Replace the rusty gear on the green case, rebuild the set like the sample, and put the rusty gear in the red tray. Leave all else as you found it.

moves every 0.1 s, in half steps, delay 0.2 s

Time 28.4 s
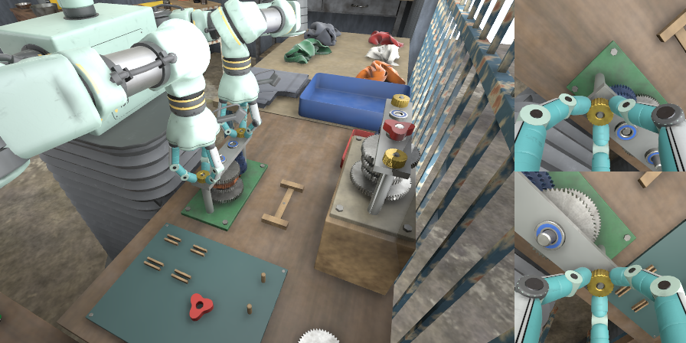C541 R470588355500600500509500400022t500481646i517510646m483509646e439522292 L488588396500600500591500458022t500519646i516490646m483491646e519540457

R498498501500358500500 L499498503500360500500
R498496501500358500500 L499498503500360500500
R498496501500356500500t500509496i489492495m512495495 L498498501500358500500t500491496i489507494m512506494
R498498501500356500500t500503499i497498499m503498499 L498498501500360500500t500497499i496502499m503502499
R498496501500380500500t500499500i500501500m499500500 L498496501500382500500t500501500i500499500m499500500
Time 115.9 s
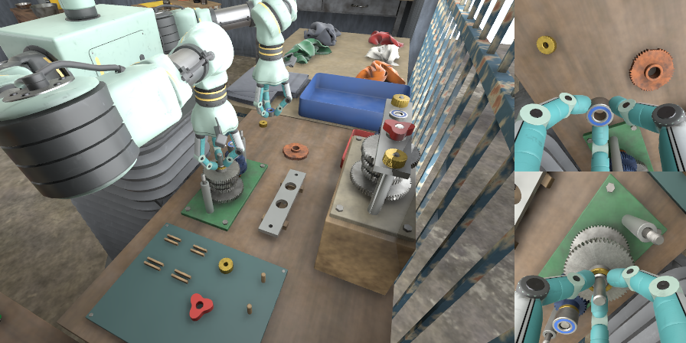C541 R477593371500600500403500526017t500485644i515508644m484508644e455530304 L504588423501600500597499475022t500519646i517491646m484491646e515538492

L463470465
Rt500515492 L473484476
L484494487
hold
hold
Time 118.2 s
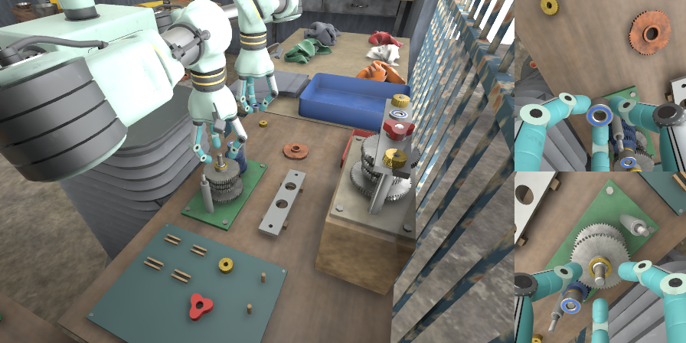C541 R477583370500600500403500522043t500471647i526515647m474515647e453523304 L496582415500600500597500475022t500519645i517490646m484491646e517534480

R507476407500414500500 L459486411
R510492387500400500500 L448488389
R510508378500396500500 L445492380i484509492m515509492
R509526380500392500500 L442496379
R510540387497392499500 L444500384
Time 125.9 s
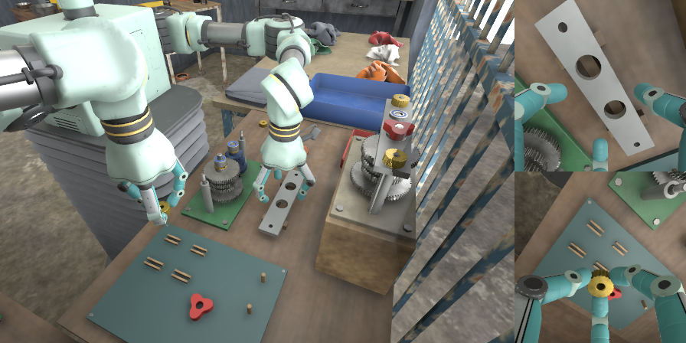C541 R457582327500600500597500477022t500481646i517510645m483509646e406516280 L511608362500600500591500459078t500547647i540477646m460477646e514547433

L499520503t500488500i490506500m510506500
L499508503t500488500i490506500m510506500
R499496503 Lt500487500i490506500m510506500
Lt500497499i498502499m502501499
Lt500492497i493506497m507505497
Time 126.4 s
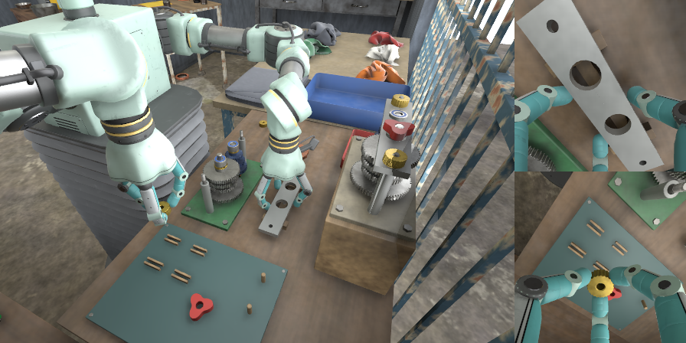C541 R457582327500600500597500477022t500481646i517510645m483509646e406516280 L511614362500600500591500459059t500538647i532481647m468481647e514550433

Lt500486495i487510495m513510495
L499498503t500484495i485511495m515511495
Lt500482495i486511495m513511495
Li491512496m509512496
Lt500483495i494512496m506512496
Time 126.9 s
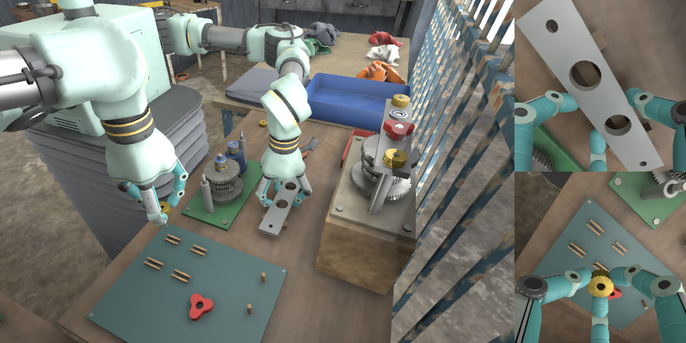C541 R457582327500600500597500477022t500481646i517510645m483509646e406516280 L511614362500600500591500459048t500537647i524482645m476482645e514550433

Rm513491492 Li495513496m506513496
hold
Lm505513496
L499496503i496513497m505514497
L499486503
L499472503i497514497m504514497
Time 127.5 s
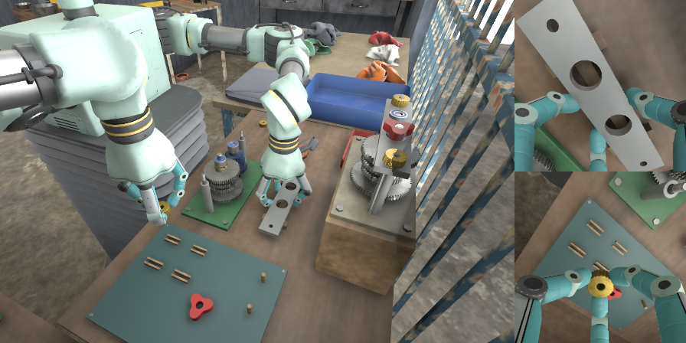C541 R457582327500600500597500477022t500481646i517510645m483509645e406516280 L511614362500600500591500459048t500537647i524483645m476483645e514550433

L497452503
L493436505i489509495m511509495
L480416510
L467402515
L450396521i492510496m507509496
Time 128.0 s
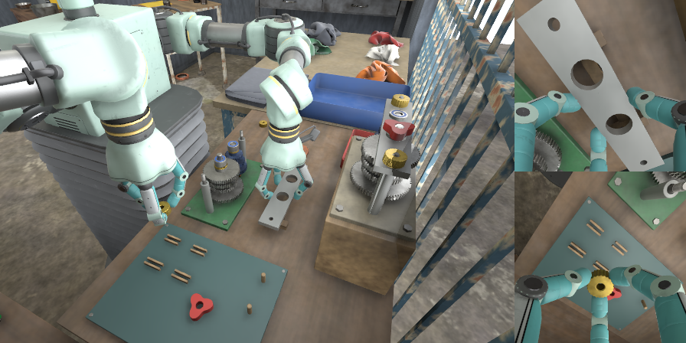C541 R457582327500600500597500477022t500481646i517510645m483509645e406516280 L510604363500600500591500459046t500538647i522483644m479484644e514543433

L435400527e497446514
L421412535
L410424539i494511497m505511497
L405442541
L405458541
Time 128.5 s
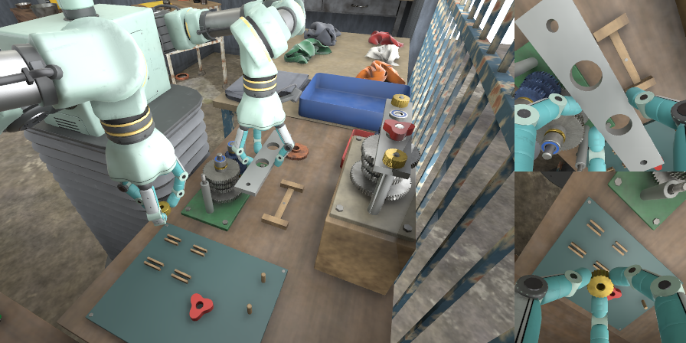C541 R457582327500600500597500477022t500481646i517510645m483509645e406516280 L496584369501600500591499459045t500538647i521483644m480483644e514531436

L414482538i495512496
L429500532
L450512521
L469516514m504512496
Ri488491493m514492492 L486510508
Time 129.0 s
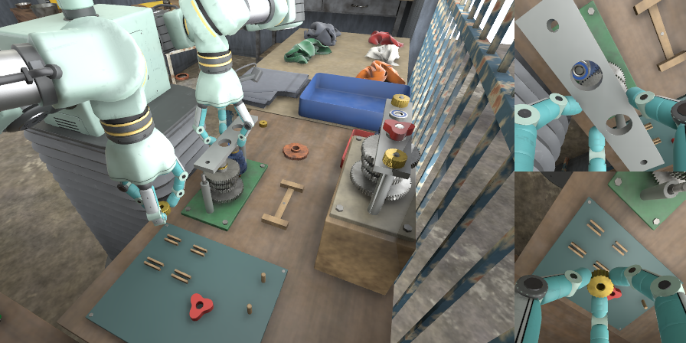C541 R457582327500600500597500477022t500481646i517510645m483509645e406516280 L478580376501600500591499459045t500538647i521483644m479483644e513529436

L493504505i496512497
hold
hold
hold
L499504503497500499500
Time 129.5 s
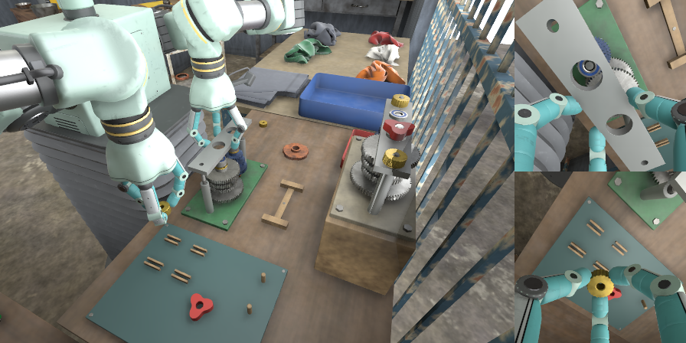C541 R457582327500600500597500477022t500481646i517509645m483509645e406516280 L476582376500600500591500459045t500538647i521484644m479484644e513531435

L497512503497500497500i497513496m503512497
L497518503496500495500
L496516501
L498512501
L501506502499502498500
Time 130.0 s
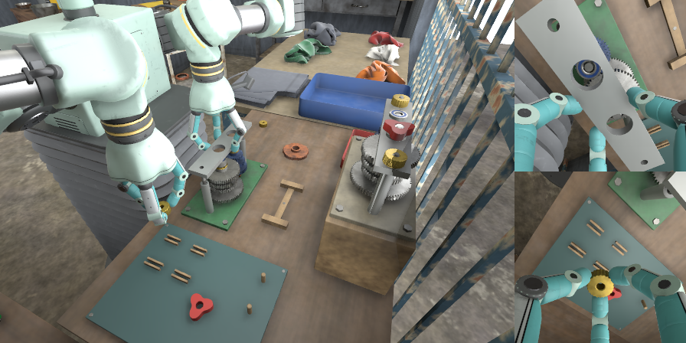C541 R457582327500600500597500477022t500481646i517509645m483509645e406516280 L476585376502600498591497459045t500538647i521484644m479484644e514533435

L501502504
Ri486493493m513491493 L500500506i498513497m502512497
L497498508
L496498506
L494498502
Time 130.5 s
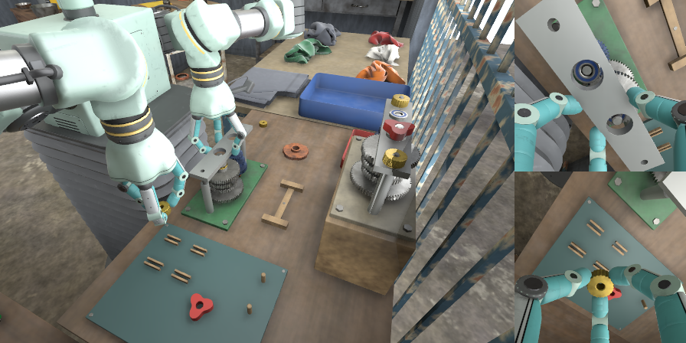C541 R457582327500600500597500477022t500481646i517510645m483509645e406516280 L476586377503600498591496458045t500539647i521484644m479485644e514534435

L494498500
L495498498m501511498
L499498498
L500500500
L501500502
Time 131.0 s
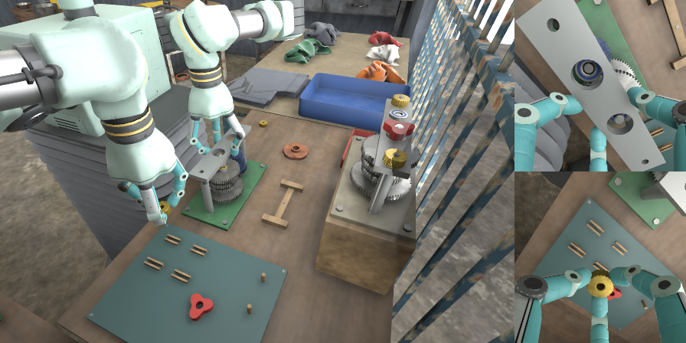C541 R457582327500600500597500477022t500481646i517510645m483509645e406516280 L476587376503600498591496459045t500539647i521485644m479485644e514534434

Ri487491493m513492493 Li499513497
hold
hold
L499500503
L497506503497500499500
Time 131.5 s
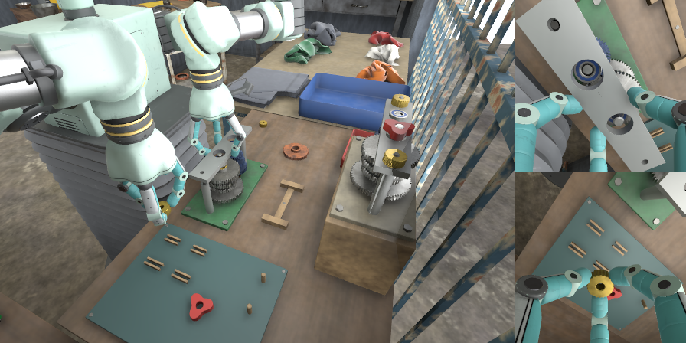C541 R457582327500600500597500477022t500481646i517509645m483509645e406516280 L476587376503600498591496459045t500539647i522485644m479485644e514534435

L499508503t500480494i499513498m500512498
L503506501
L503502503
L500498506
L498500507
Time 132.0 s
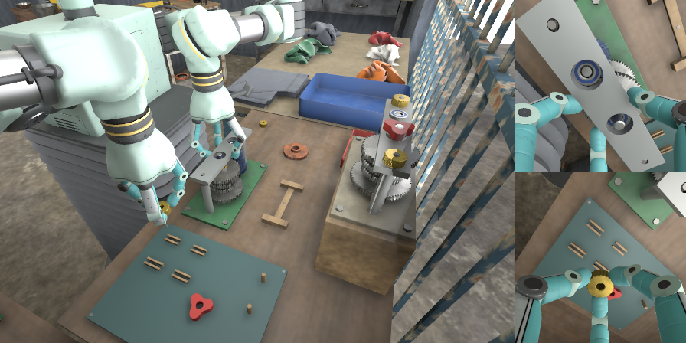C541 R457582327500600500597500477022t500481646i517509645m483509645e406516280 L476589376503600497591496459045t500539647i522484644m479485644e514535435

L495500508
L493500505
L492500501
L494498496
L498498494
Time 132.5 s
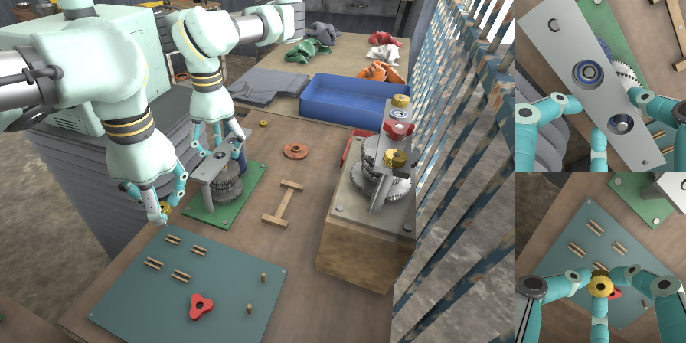C541 R458582327500600500597500477022t500481646i517509645m483509645e406516280 L476589377504600497591496459045t500539647i521485644m478485644e514536435

L503498497
L504498500
L505498502
L504498505
L500498504
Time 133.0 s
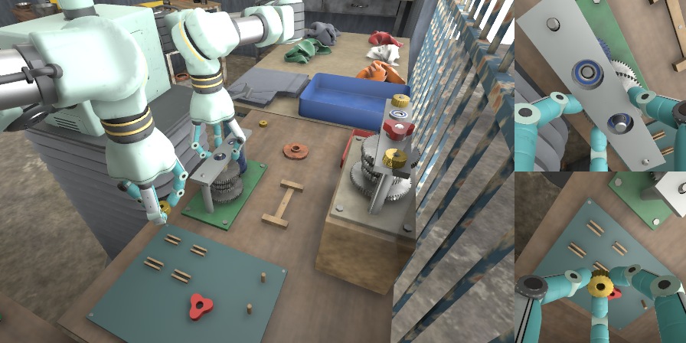C541 R457582327500600500597500477022t500481646i517509645m483509645e406516280 L476590376503600498591496459045t500539647i522485645m478485645e514536435

L499498503
hold
L498496501
hold
hold
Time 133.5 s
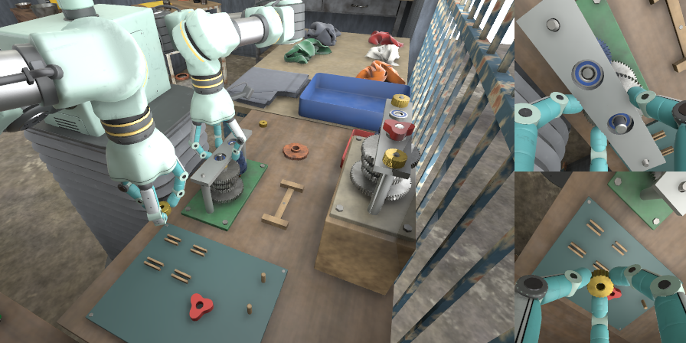C541 R457582327500600500597500477022t500481646i517509645m483509645e406516280 L476590377503600497591496459045t500539647i522485645m478485645e514536435

hold
L500498500
L502498499
L503498501500500500500
L502498506
L498498507
L496500506
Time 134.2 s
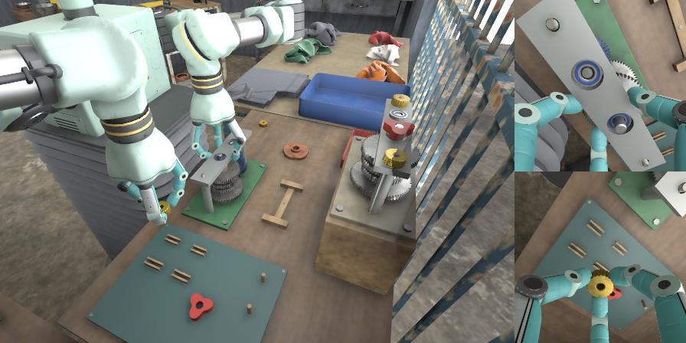C541 R457582327500600500597500477022t500481646i517509645m483509645e406516280 L476590376503600498591496459045t500539647i522485645m478485645e514536435

L493500505
L492498501
L495498498
L499498496
L501498497
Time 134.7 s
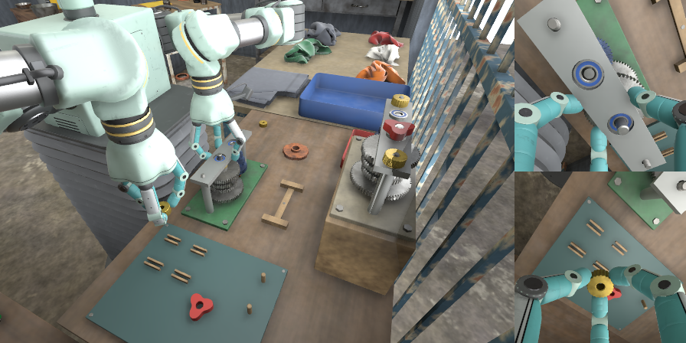C541 R458582327500600500597500477022t500481646i517509645m483509645e406516280 L475590377503600497591496459045t500540647i522485645m478486645e514537435

L504498499
L503498503
L502498506
L500502504
L497504503
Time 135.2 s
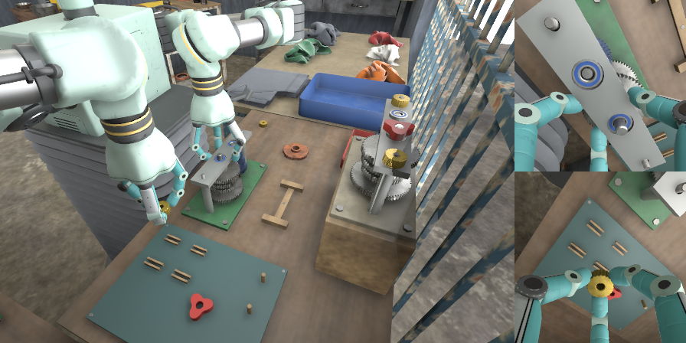C541 R457582327500600500597500477022t500481646i517509645m483509645e406516280 L476591377503600498591496459045t500539647i522485645m478485645e514537435

L496506501
L496504501
L498502501
hold
hold
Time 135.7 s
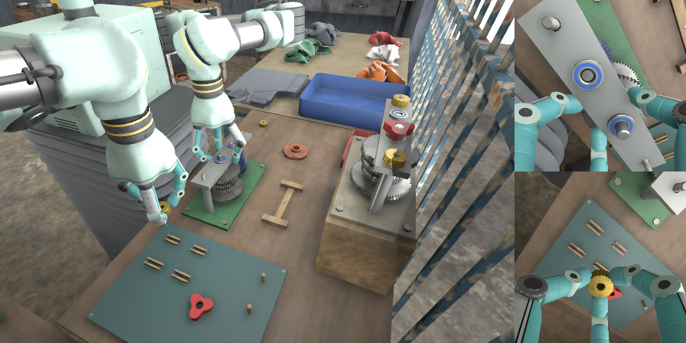C541 R457582327500600500597500477022t500481646i517509645m483509645e406516280 L476592377503600498591496459045t500540647i522485645m478485645e514538435

Lt500484496i497505498m500508499
Lt500495499i500503500m500503500
L499496503t500501500i501500500m499500500
L499492503t500502500i502500500m498499500
L499482503t500503500i504499500m496499500e501498502
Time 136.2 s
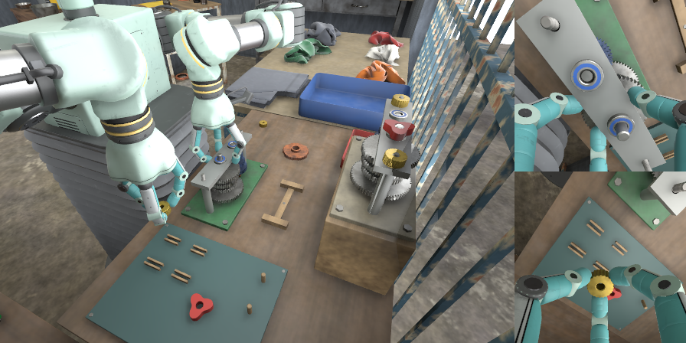C541 R457582327500600500597500477022t500481646i517509645m483509645e406516280 L476592376503600498591496459047t500541647i522484645m479485645e514538435

R500496504 L499470503t500504500i505499500m495498500
R504496516500492500500 L499456503t500510500i517492501m483492501
R512496530499484498500 L498446507t500495500i502502502m499502502
R521494554499468498500 L504448522500496500500t500488499i499502501m501503501
R532492576500456500500 L513460544501490502500t500488499i492506500m508506500
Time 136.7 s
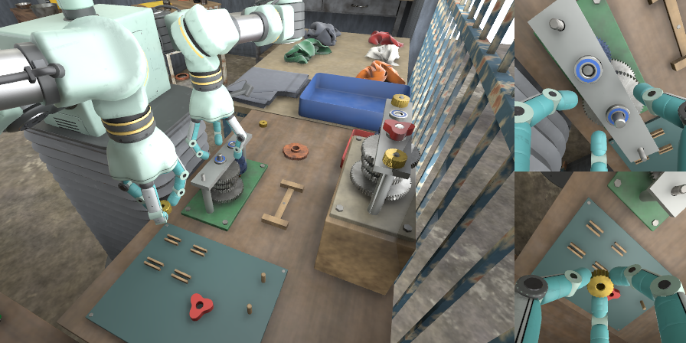C541 R458582329500600500598500481022t500481646i517509645m483509645e408515281 L476586376504600497591496459067t500548647i533480646m467480646e514534435

R539492594500446500500 L526474573501482502500t500488500i496503500m504503500
R543492599500442500500 L533482597501476502500t500495500i497502500
R537496591500446500500 L539490611501474502500t500495500
R531500574500456500500 L539498616501472502500t500498499i496502499m504502499
R520504552502468499500 L539506618501472502500t500494498i491505497m509505497
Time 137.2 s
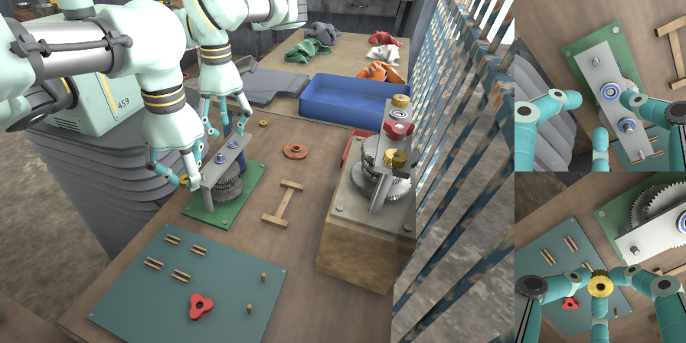C541 R467581348500600500598500520022t500481646i517509645m483509645e428510291 L482580392503600498596497471044t500531647i526485646m474485647e517531451

R513504534502480499500 L539512616501472502500t500498499i498501499m503501499
R505502518502488499500 L538518614501474502500t500500501i503498501m497498501
Re507496508 L538524614501474502500i505497502
L539530611503474501500
L538538610503472501500
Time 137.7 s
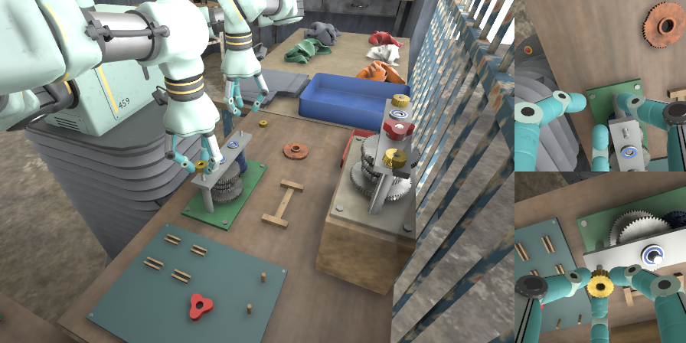C541 R470582355500600501593500536022t500481646i517509645m483509645e435510295 L491583418501600498600499492040t500528646i524486646m476486646e517536482

L536548604503472501500
L534558598501472502500
L530568589500474500500
L526574578502476499500
L519572559502478499500
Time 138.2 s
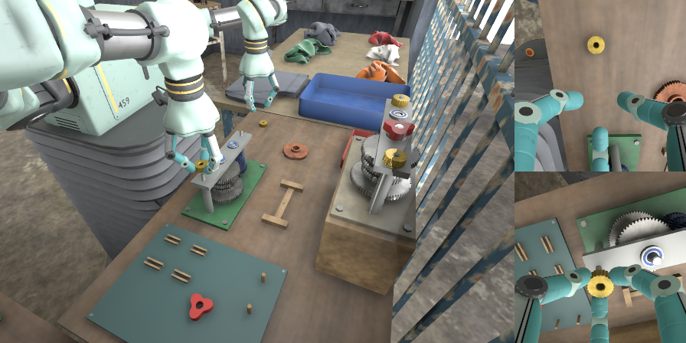C541 R470582355500600501593500536022t500481646i517509645m483509645e435509296 L499595442500600499599500514041t500529647i525486647m475485646e507545511

L512564542502482499500
L508548525500486500500
L503532514500492500500
L500516504
L498504501502498499500
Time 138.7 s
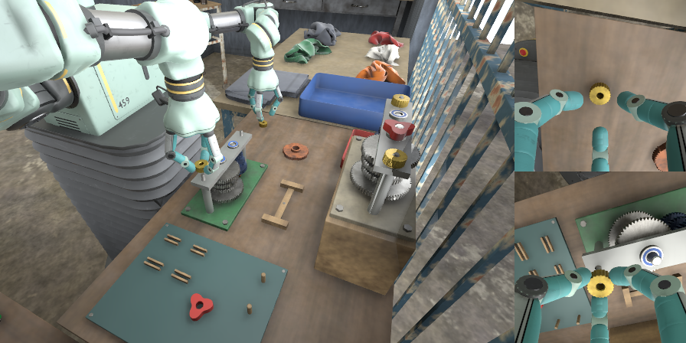C541 R470582355500600501593500536022t500481646i517509645m483509645e435509296 L502609451500600499596500527041t500529647i525486647m475485646e500552522

hold
hold
hold
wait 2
R497498499 L497498497
R497498497 L496498495
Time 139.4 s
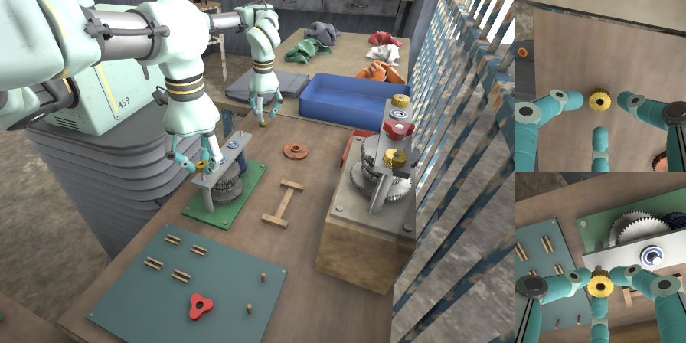C541 R470582355500600501593500536022t500481646i517509645m483509645e435509296 L502610452500600500596500528041t500529647i525486647m475485646e500552521

Rt500512495m512493494
R497498497
hold
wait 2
L498512501
L499524503
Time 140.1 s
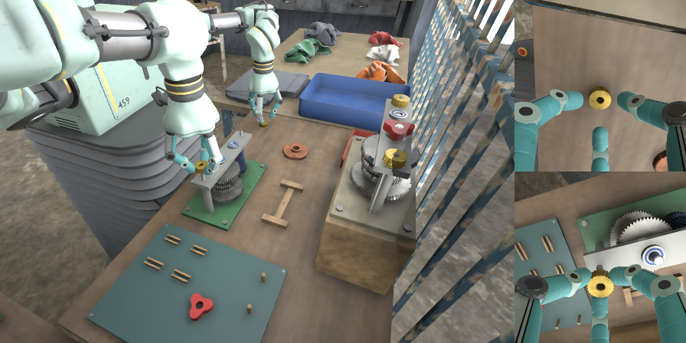C541 R470582355500600501593500536022t500481646i517509645m483509645e435509295 L502610451500600500596500528041t500529647i525486647m475485646e500553521

L499534503
L499530503t500496500i497502500m503502500
L498520501t500488500i490506500m510506500
Lt500488500i490506500m510506500
Lt500498499i497502499m503502499
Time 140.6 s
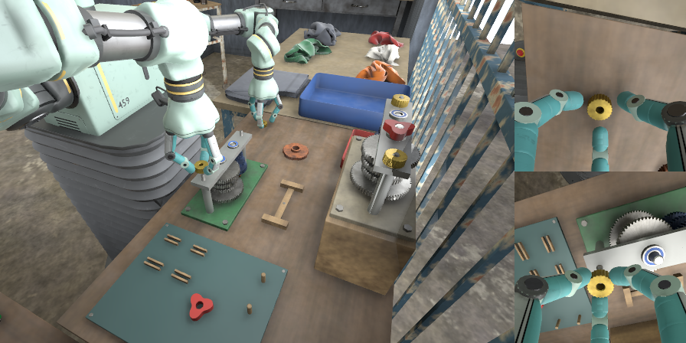C541 R470582355500600501593500536022t500481646i517509645m483509645e435509295 L502615451500600500596500528040t500528647i524486647m475486646e500555521

Lt500494497i492505496m508504496
Lt500489495i486508493m513508493
Lt500486494i484509492m516509492
hold
Lt500488495
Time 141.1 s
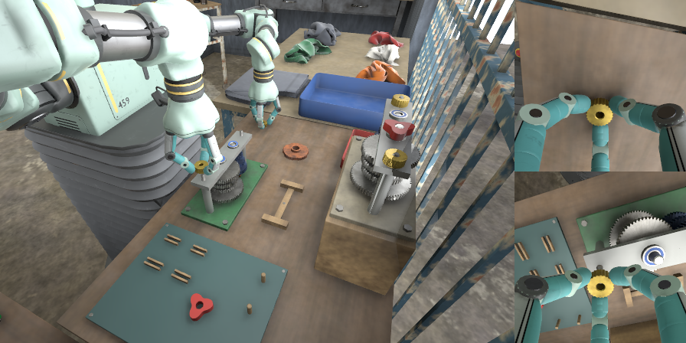C541 R470582355500600501593500536022t500481646i517509645m483509645e435509295 L502616451500600500596500528023t500519646i517490646m483490646e500556521

hold
hold
L497486499
L497474497500498500500
L495458487500490500500
L489448472500478500500
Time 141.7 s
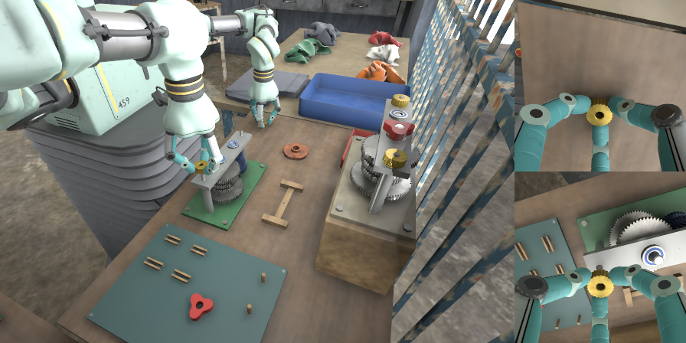C541 R470582355500600501593500536022t500481646i517509645m483509645e435509295 L502615451500600500596500528022t500518646i517490646m483490646e500556521

L484436448500464500500
L479428429500452500500
L475424413500446500500
L472424406500442500500
L472426401500442500500
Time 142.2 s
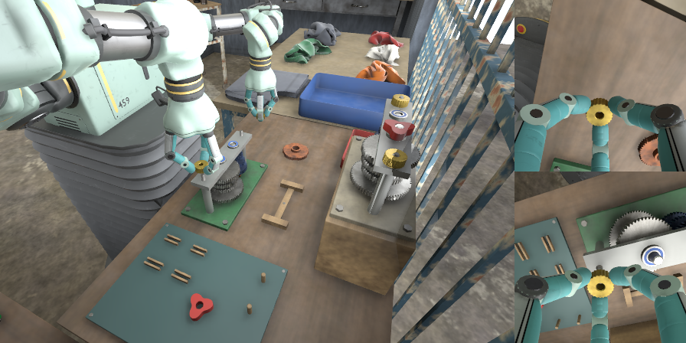C541 R470582355500600501593500536022t500481646i517509645m483509645e435509295 L499601440500600500584500554022t500518646i517490646m483490646e509551508

L472430399500442500500
L471434398498442501500
L468438396498442501500
L468446396498442501500
Rt500512494i487492494m512492494 L470456400500446500500
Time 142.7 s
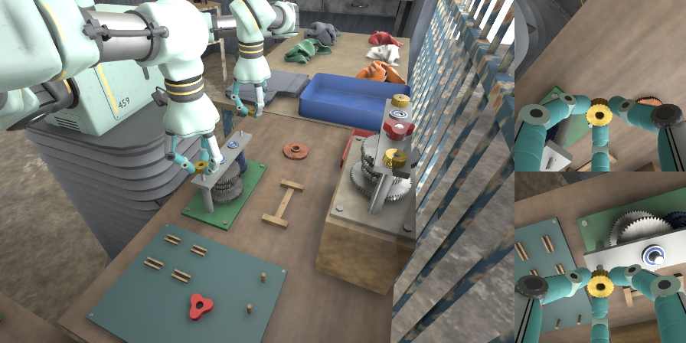C541 R470582355500600501593500536022t500481646i517509645m483509645e435509295 L493586417500600500552500585022t500518646i517490646m483490646e519546479

L474472411500454500500
L477486425500462500500
L484500448498472501500
L490506468498482501500
L495506487
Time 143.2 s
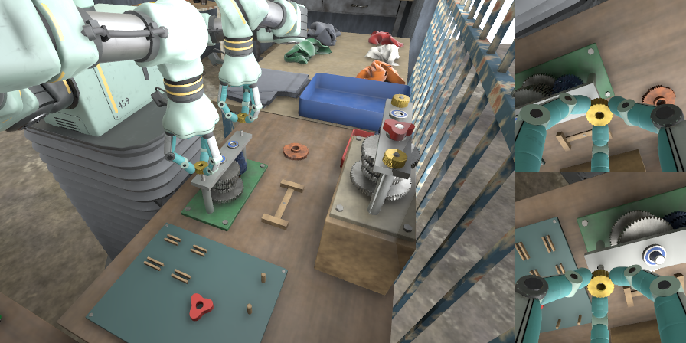C541 R470582355500600501593500536022t500481645i517510646m483509646e435509295 L488580398500600500520500598022t500518646i517490646m483490646e519544456

hold
L498500501
L498498501499500498500
hold
hold
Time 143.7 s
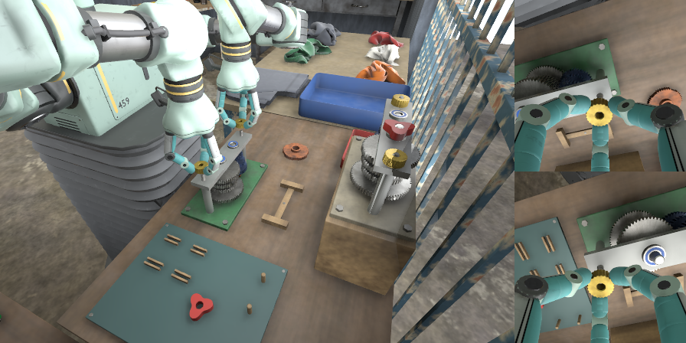C541 R470582355500600501593500536022t500481645i517510646m483509646e434509295 L488582396500600500517500599022t500518646i517490646m483490646e519545454

L497498503
hold
R498502501 L499502503500492500500
R496508501498496501500 L499510503500478500500
R496514501498494501500 L498516505500472500500
R497516503 L498518505500474500500
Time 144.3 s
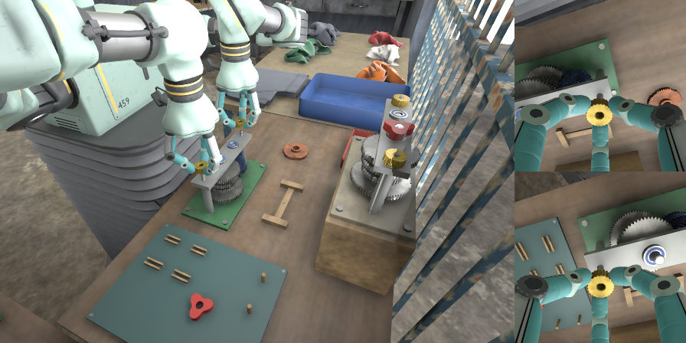C541 R470582355500600501593500536022t500481645i517510646m483509646e435509295 L488582396500600500514500599022t500518646i517490646m483490646e519546454

R499516503 L500514504500484500500
R499514503499498498500 L499514503
R498512501 L498514501
R498512501 L496514501
R498510501 L498512501i485510492m514508493
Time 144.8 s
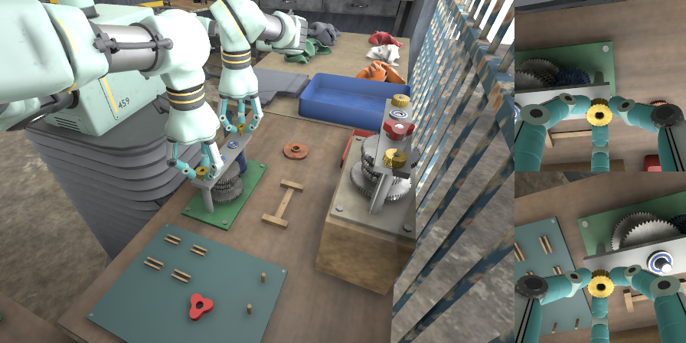C541 R470586355500600500592500539022t500481645i517510646m483509646e436511295 L488586396500600500499500600022t500518646i517490646m483490646e519550454

hold
Ri486491492
hold
hold
R498500501500550500500 L499500503500548500500
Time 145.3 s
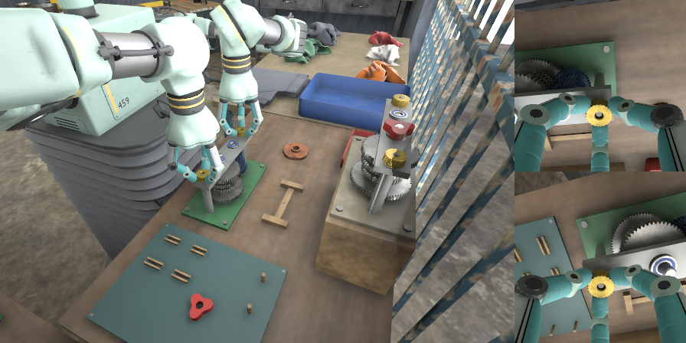C541 R470588355500600500592500539022t500482645i517510646m483509646e437512295 L488588396500600500499500600022t500518646i517490646m483490646e519551454

R498500501500598500500 L499500503500598500500
R498500501500634500500 L499500503500634500500
R498500501500640500500 L499500503500642500500
R498500501500642500500 L499500503500642500500
R498500501502642499500 L498502501500642500500
R500500500502642499500e500512496 L498502501500642500500
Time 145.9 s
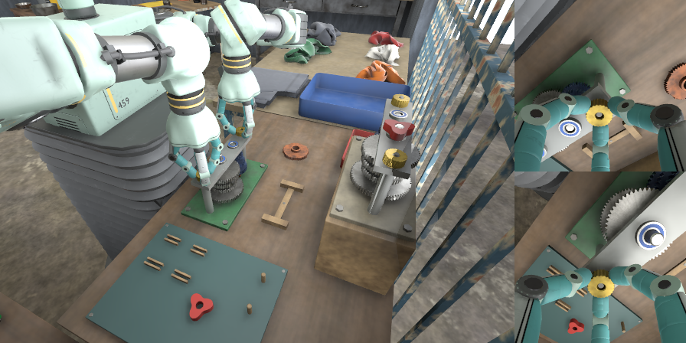C541 R470588355500600500593500462022t500481645i517509646m483510646e438515294 L488588396500600500571500571022t500518646i517490646m482490646e519543457

R499500498500642500500 L498500501500644500500
R499500498500642500500i486493493m512491494 L498500501500644500500
R498500501500642500500 L498500501500644500500e496470506
R498500501500642500500 L496502501500642500500
R497500499500642500500 L496502501499642498500
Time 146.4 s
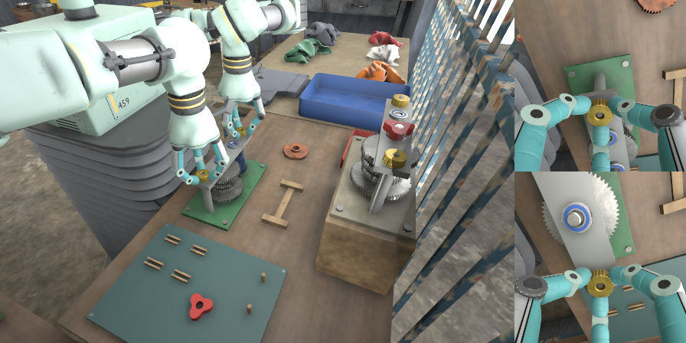C541 R470588355500600500510500400022t500481645i517509645m483509646e438518293 L488588396500600500595500469022t500518646i516490646m482491646e519534458

R497500499500642500500 L497500503499642498500
R497500499500642500500 L497500503500644500500t500488494m516506493
R497500499500642500500 L497500503500644500500
R497500499500642500500 L497502503500642500500
R497500499500642500500 L497502503500642500500
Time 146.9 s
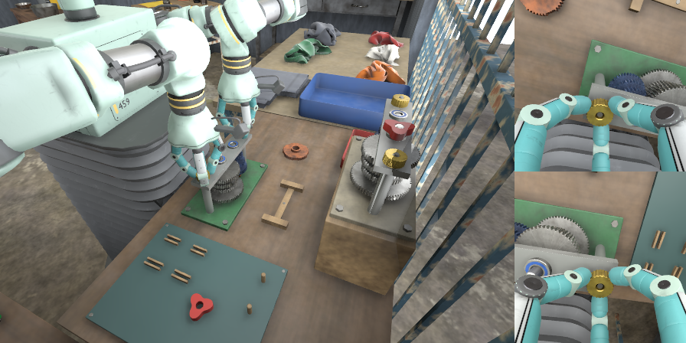C541 R470588355500600500416500445022t500481646i517509645m483509646e439523292 L488588396500600500516500401022t500519646i517490646m483491646e517527459

R498500501500642500500 L497500503502642499500
R497500499500642500500 L497500503502644499500
R497500499500642500500 L497500503500644500500
R497500499500642500500 L497502503500644500500
R498500501501642502500t500511495m514491493e505522496 L497502503500642500500
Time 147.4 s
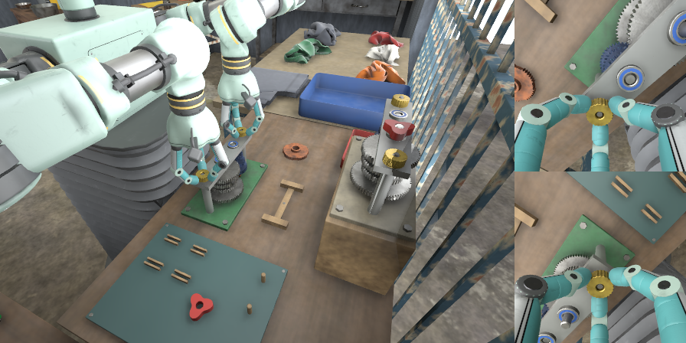C541 R470588355501600500413500549022t500481645i516510645m482509646e440528291 L487588396500600500419500441022t500518646i517491646m483490646e515521459

R498500501501642502500 L497500503500642500500
R498500501500642500500t500508497i490494496m510493495 L500502504500642500500t500491496i489508494m511506495
R498500501500642500500t500503499i496498499m503497499 L500502504500644500500t500497499i496503499m504502499
R498500501500624500500t500499500i500501500m499500500 L499500503500628500500t500501500i501500500m499500500
R498496501501544502500t500498500i501501500m498501500 L499496503500546500500t500502500i501499500m498499500
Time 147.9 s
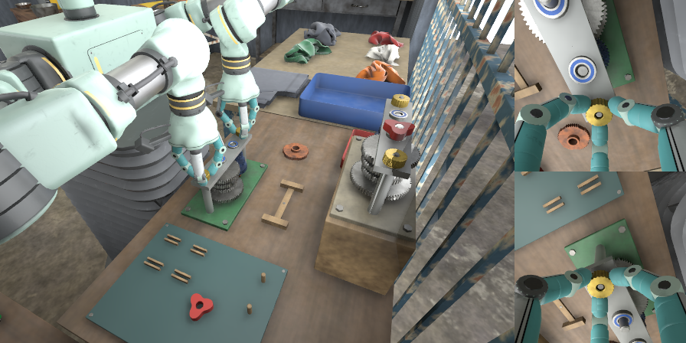C541 R470588355500600500503500600023t500481645i517510646m483510646e441533291 L487588396500600500411500545023t500518646i518490646m483490646e514517460

R498492501498450501500t500497500i502501500m497501500 L499494503500452500500t500504500i502499500m497499500
R498492501498384501500t500496500i503502500m497501500 L498492501500384500500t500504500i503499500m497498500
R499494503499362498500i502501499 L498494501500362500500t500505500i504497500m496498500
R499496503500360500500m498501500 L498496501500358500500t500504500i503498500
R499496503500358500500t500498500i502501500m498501500 L498498501500358500500e510528498
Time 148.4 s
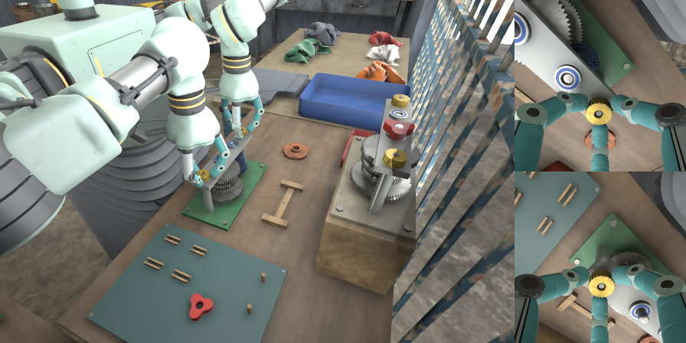C541 R470587355500600500497500600031t500477646i520512646m479511646e441532291 L488587396500600500409500541031t500523646i521488647m480488646e514517460

R498496501500358500500t500498501i502501501m499502500 L498498501500358500500
R499498503500358500500t500498501i502501501 L499498503500358500500
R498498501500358500500 L499498503500358500500t500501501
R499498503500358500500t500499500i501500500m499500500 L498498501500358500500
R498498501500358500500 L498498501500358500500
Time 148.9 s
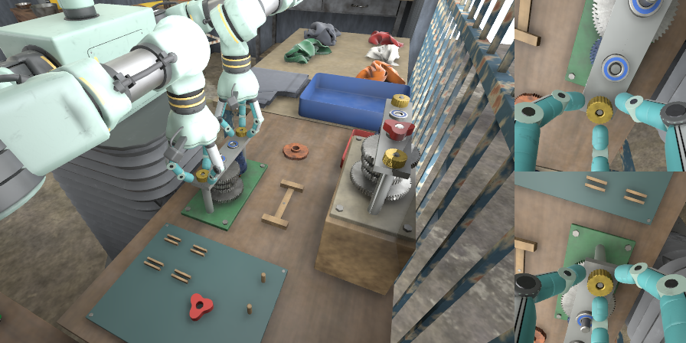C541 R470587355500600500410500543036t500474647i522513646m477513646e440526292 L488587396500600500422500437037t500526646i523487647m477487646e516522460

R498498501499360498500i501500500 L498498501500358500500
R498498501499360498500 L499498503500360500500
R496496501500358500500 L499498503500360500500
R499496503500358500500 L498498501500358500500
R499496503500358500500 L498498501500358500500
